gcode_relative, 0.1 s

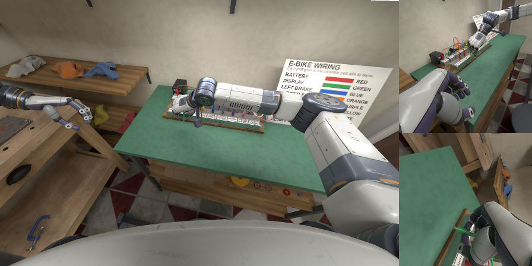R 581 46 90, 40 -7 -91, 17 99 0, 0, tips 18 35 106, 19 56 108, 6 44 63, -10 42 56, -22 41 51. L 466 406 180, -33 -44 -83, -63 76 -15, 24, tips 15 -28 124, 21 -66 125, 4 -66 125, -12 -67 122, -27 -69 109. Base. Camera 125 -4 538, 61 -3 -79, -5 -100 0

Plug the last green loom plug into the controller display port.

T1 G91 G1 X4.0 Y7.9 Z13.2 A-1.0 B-4.7 C1.3 S0.0
T2 G91 G1 X0.0 Y0.0 Z0.0 A0.0 B0.0 C0.0 S23.4
